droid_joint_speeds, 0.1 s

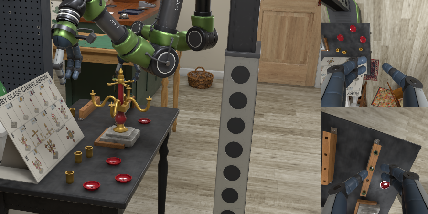R joints 29 -10 103 28 -71 126, 407 -359 896, -8 -3 -100, -93 -36 9, 27, tips 0 -23 146, 12 21 147, -12 22 146. L joints 43 6 129 -24 -103 -151, 343 523 1141, 1 -3 -100, 9 100 -3, 34, tips 0 26 146, 12 -25 146, -12 -25 147. Torso joints 778. Base. Camera -165 1730 1491, 19 -93 -32, -98 -21 3

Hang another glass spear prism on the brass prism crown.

[0.10, 0.08, -0.38, 0.06, 0.27, -0.11, 0.78, 0.000, 0.000, 0.000, 0.000, 0.000, 0.000, 0.000, 0.000, 0.000, 0.00, 0.00, 0.00, 0.00, 0.00, 0.00, 0.73, 0.000, 0.000, 0.000, 0.000, 0.000, 0.000, 0.000, 0.000, 0.000, 0.000, 0.000, 0.000, 0.00]
